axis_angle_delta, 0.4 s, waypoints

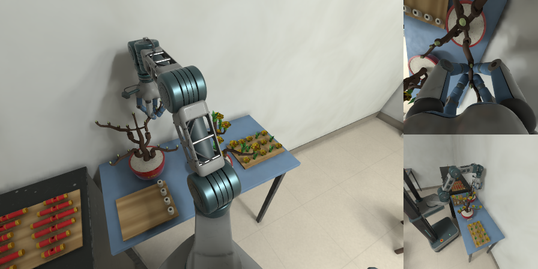R 606 -220 277, 0 0 -100, 71 -70 0, 16, tips 0 -17 156, 18 0 157, 0 18 156, -17 0 156. Base. Head -45 44. Camera -2 105 789, 51 -51 -69, -71 -71 0

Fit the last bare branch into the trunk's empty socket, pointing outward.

position: -0.1 -0.1 -2.2; rotation: -0.25 -0.41 0.88 0.3; gripper: 0.1; thumb: 0.0 1.3 -0.7; index: -2.3 -0.2 -1.3; middle: 0.1 -2.0 -1.1; ring: 2.0 -0.2 -1.1
base: 0.0 0.0 0.0
